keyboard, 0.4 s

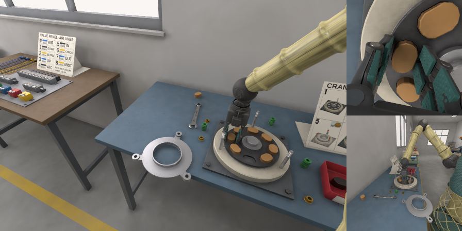R 258 537 532, 1 100 0, 92 -1 -40, 42. Base. Camera 608, 0 62 78, 100 0 0

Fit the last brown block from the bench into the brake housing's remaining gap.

> a1 r30 w6 z7
